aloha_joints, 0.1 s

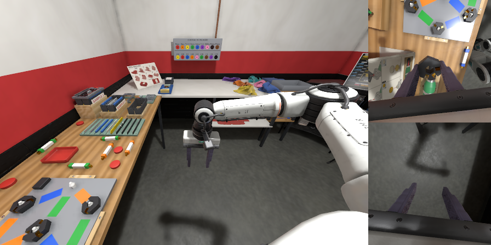R joints 99 53 -107 111 -88 79 -94, 429 -242 96, 0 0 -100, 48 88 1, 68. L joints 68 111 -49 122 -72 103 7, 251 474 245, 0 0 -100, -16 -99 0, 51. Torso joints 398. Base. Head -26 34. Camera 149 -39 545, 74 -36 -56, -43 -90 0
[1.192, 1.931, -0.858, 2.127, -1.265, 1.796, 0.114, 0.40, 1.734, 0.927, -1.865, 1.933, -1.537, 1.379, -1.649, 0.53, 0.398, 0.000, 0.000, 0.000, -0.449, 0.600]

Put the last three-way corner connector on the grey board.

[1.195, 1.939, -0.861, 2.130, -1.262, 1.792, 0.110, 0.32, 1.733, 0.922, -1.865, 1.931, -1.537, 1.381, -1.646, 0.53, 0.398, -0.003, 0.000, -0.038, -0.449, 0.600]
